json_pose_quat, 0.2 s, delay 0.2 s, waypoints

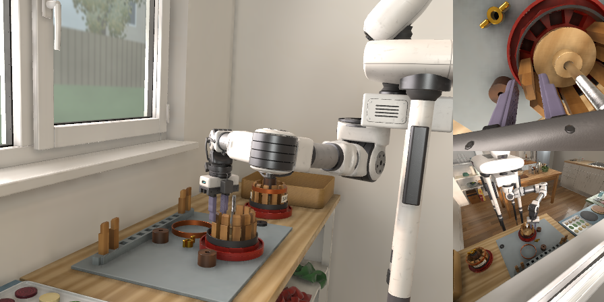R 622 48 124, 0 1 -100, -50 -87 -1, 28. Base. Camera 147 1206 494, 36 -92 -14, -93 -37 5
{"arm": {"position": [0.622, 0.048, 0.124], "rotation": [0.003, -0.966, 0.257, -0.001], "gripper": 0.028}, "base": [0.000, 0.000, 0.000]}

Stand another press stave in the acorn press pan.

{"arm": {"position": [0.633, 0.036, 0.160], "rotation": [0.004, -0.965, 0.263, -0.006]}}
